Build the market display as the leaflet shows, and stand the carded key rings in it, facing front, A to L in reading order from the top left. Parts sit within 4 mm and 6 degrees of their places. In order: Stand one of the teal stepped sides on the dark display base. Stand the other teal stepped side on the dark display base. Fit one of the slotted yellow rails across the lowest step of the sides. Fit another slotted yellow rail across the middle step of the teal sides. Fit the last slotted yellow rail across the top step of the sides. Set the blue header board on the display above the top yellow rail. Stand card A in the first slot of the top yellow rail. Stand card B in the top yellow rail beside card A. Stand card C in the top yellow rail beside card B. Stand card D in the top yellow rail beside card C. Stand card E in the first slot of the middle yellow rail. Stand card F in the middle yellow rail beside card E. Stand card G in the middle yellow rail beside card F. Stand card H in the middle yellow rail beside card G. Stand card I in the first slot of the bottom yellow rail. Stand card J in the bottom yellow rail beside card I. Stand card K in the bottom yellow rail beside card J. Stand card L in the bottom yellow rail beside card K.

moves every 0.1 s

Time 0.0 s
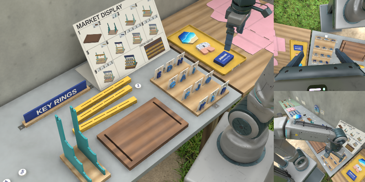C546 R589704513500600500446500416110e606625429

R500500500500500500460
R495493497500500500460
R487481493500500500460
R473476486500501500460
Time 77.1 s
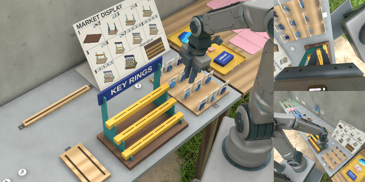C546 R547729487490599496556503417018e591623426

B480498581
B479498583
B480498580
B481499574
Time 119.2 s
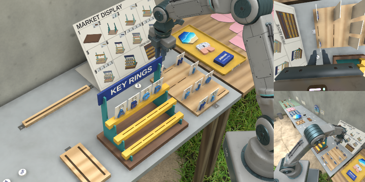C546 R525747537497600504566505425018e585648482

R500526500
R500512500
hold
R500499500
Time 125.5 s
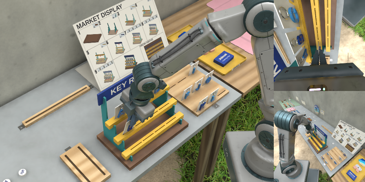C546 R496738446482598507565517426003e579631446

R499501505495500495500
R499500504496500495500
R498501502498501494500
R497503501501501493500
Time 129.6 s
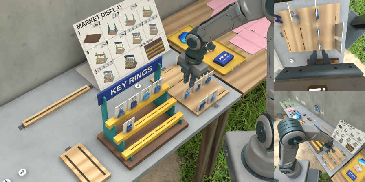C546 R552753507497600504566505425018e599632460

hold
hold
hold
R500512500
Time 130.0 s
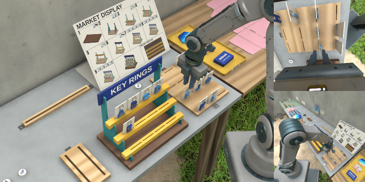C546 R552754507497600505566505425018e599632462

R499522501
R499524501
R499515501
R501507500
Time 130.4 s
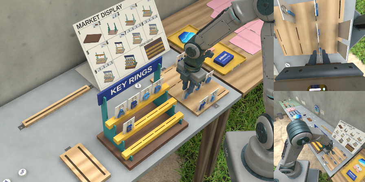C546 R552762507497600505566505425018e596635467

R500502500
hold
R500499500500500500482
hold
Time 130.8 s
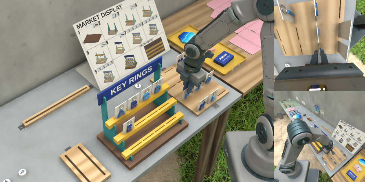C546 R552762507497600505566505425010e596636467

R500500500
hold
R500499500
R500495500
R500491500
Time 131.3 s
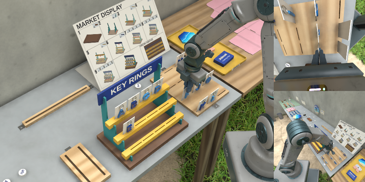C546 R552761507497600505566505425003e596635467

R500488499
R500485499
R500476498
R499466496
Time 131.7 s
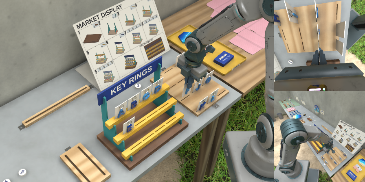C546 R552753506497600505566505425003e598633462

R497456489501500502500
R495452480501500503500
R491458467501500503500
R487468457500500503500
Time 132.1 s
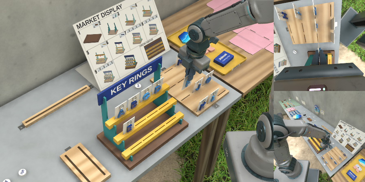C546 R549736497493600506566509425003e602626444

R483480450500500503500
R479487448500499504500
R474491449500499504500
R468492452500499504500
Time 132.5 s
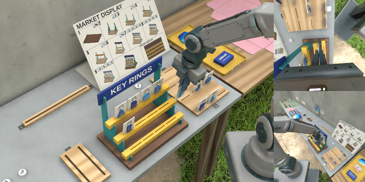C546 R540730477488599507566513426003e602623426

R461492458500500504500
R456493463501500504500
R451494469501500504500
R449496472500499504500
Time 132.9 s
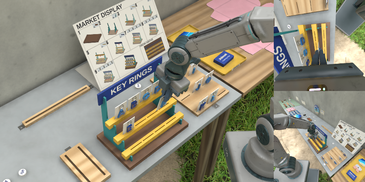C546 R522728462483598509565518426003e600623425

R451504477500499504500e482506541
R457513482500500503500
R470521488
R484524492
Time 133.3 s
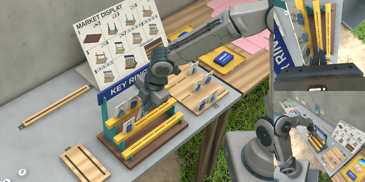C546 R507734456481598509565520426003e592627441

R495516497500500501500
R499506500
hold
hold
hold
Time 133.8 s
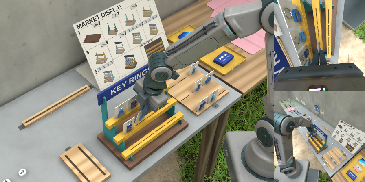C546 R506736456480598509565520426003e589628444

R501501500
R501503500
R500506501
R500506501
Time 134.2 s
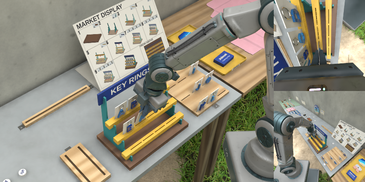C546 R506738456480598509565520426003e589628444

R502504499
R503502498
R502502499498500498500
R499501503496500496500
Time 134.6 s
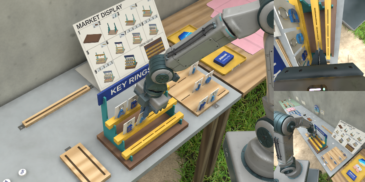C546 R507739455480598509565520426003e588628445

R499501504495500495500
R499500505495500495500
R499500504496500495500
R498501503499501494500
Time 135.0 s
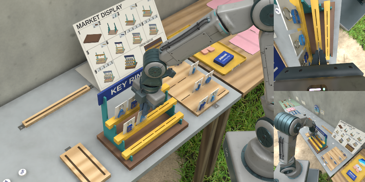C546 R506739457488599501566509425003e586631451

R497502501501501493500
R496502499502500494500
R496503499502500495500
R496504499502500496500
